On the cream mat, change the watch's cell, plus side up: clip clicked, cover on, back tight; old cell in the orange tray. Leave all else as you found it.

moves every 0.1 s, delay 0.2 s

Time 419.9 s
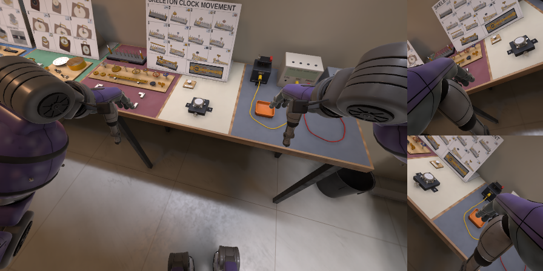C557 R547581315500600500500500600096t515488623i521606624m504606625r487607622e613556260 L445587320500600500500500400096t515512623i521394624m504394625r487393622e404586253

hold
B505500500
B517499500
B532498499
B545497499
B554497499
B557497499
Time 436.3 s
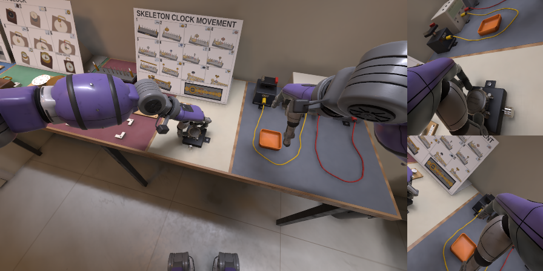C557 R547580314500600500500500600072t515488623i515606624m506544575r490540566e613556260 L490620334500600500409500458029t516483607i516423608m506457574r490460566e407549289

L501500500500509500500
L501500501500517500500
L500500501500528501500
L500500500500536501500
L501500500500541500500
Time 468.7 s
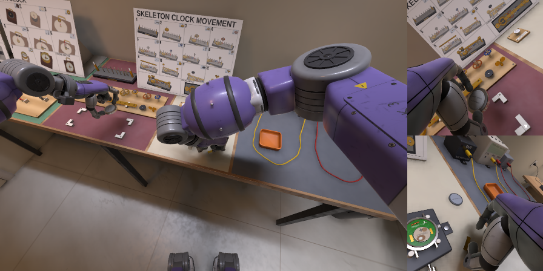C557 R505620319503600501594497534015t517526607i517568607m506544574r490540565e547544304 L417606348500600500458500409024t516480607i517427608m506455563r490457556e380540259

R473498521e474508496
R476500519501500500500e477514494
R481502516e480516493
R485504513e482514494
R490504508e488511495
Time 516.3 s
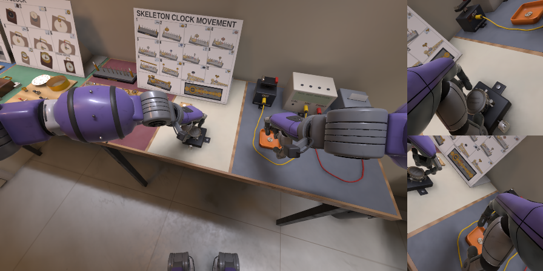C557 R547600310500600500483500598025t517520607i516575608m507544574r490540566e619528260 L490620334500600500441500419029t516484607i516423607m506456574r490460566e407555287

L501500499500450500500e535523508
L501500499500447500500
L501500500500445501500
L500502499500447502500e550519506
L500503498500459502500
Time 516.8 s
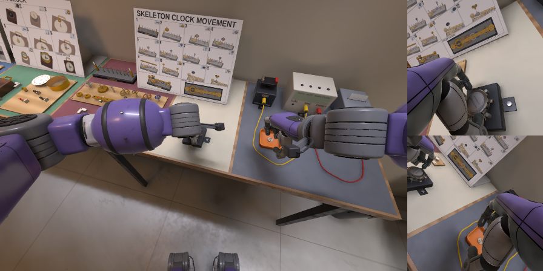C557 R547600311500600500483500598025t517520607i516575608m507544574r490540566e619528260 L490620334501600500520500402029t516484607i516423607m506456574r490460566e421566289

L501504499499474501500
L500503499499487501500
hold
L500500500500499500500
hold
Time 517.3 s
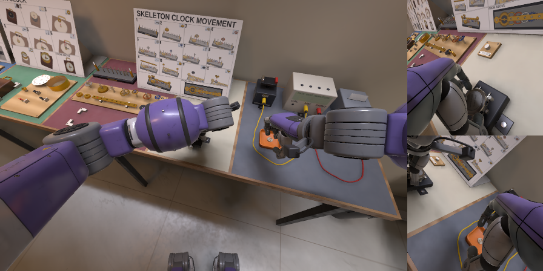C557 R547600311500600500483500598025t517520607i516575608m507544574r490540566e618528260 L490621333500600500574500433029t516484607i516423607m506456574r490460566e438573290

Lt500498499i500503500
Lt501495499i501505500
hold
Lt501500500i500502500
L500500500t500498500i500502499
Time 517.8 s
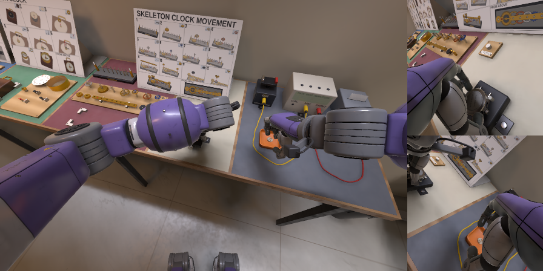C557 R547600311500600500482500598025t517520607i516575608m507544574r490540566e619528260 L490621333500600500575500434026t516482606i516425607m506456574r490460566e438573290

Lt500496499i500504498m500500497r500500498
L500500500500502500500t500493499i501506498r500500497
L500500500500508500500m500500497
L500500501500518500500i501506499m500500497r500500497
L500500501500532500500m500500497r500500497e470488500
L500501501500545500500m500500497
L500501501500551500500t501493498m500500497r500499497e454479496
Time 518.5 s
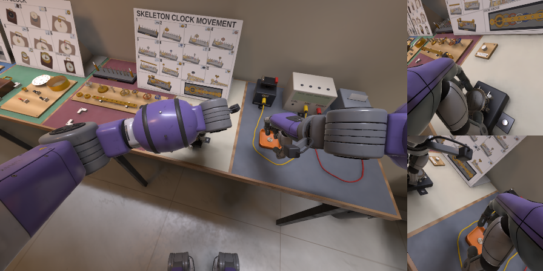C557 R547600311500600500483500598025t517520607i516575608m507544574r490540566e619528260 L490621333500600500566500425024t516481607i517427607m506456570r490460562e435572290

L500501501500552500500
L500501501500551500500m500500497r500499497
L500500501500548499500e468476493
L501500501499541499500
L501501501499536499500m500499498r500499499
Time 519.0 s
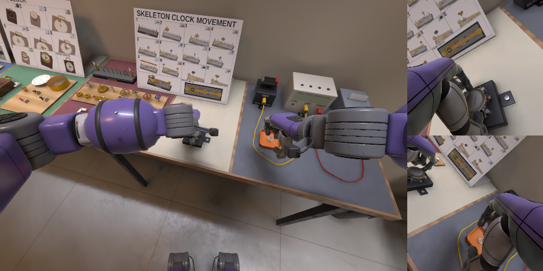C557 R547600310500600500483500598025t517520607i516575608m507544574r490540566e619528260 L490621334499600500484500401024t516481607i517427607m506456566r490458558e414562288

L501501501500531499500
L501501500500529500500
L501501500499528500500e501478509
L501501500499528500500
L501500500500527500500
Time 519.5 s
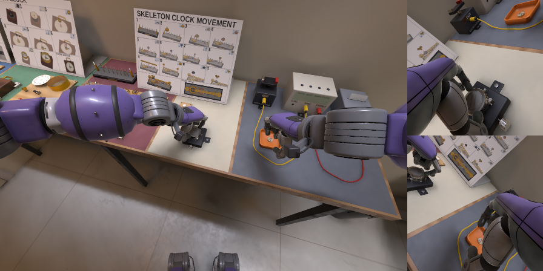C557 R547600311500600500483500598025t517520607i516575608m507544574r490540566e619528260 L491621334499600500427500431025t516481607i517426607m506455563r490457556e407552288

L501500501500528500500
L501501501500528500500
L501500500500528500500
L501500499500528500500
L501500499499530500500
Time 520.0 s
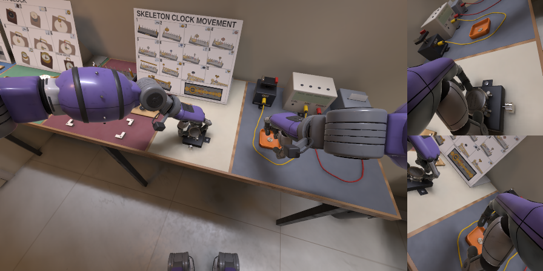C557 R547600311500600500483500598025t517520607i516575608m507544574r490540566e619528260 L491621334500600500403500475025t517481607i517427607m506455563r490457556e410545292

L501501499499534500500
L501501499500539500500e531507513
L501501499500545500500
L501501499500550501500
L501501499500552501500e556499515
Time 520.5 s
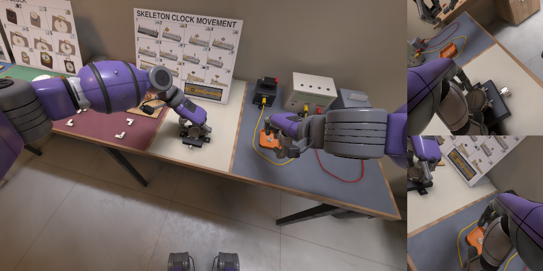C557 R547600311500600500483500598025t517520607i516575608m507544574r490540566e619528260 L491621334500600500406500533025t517481607i517427607m506455563r490457556e420551296

L501501498500553501500
L500501498500552501500
L500501498500553501500
L500500498501553501500e545493501
L499500498501550502500
